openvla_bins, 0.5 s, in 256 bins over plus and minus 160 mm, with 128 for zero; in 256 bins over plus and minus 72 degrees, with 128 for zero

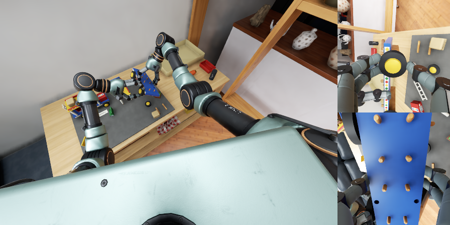R -137 -180 669, -52 67 54, 73 2 68, 81, tips 0 -46 145, 12 52 146, -12 52 146. L -155 -113 597, 76 1 65, -48 68 55, 41, tips 0 29 145, 12 -29 147, -12 -29 147. Base. Camera 1511, 0 -46 -89

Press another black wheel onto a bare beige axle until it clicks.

128 128 128 128 128 128 135 128 128 128 128 128 128 128 128 128 128 128 128 128 128 128 111 128 134 128 128 123 128 128 123 128 128 128 128
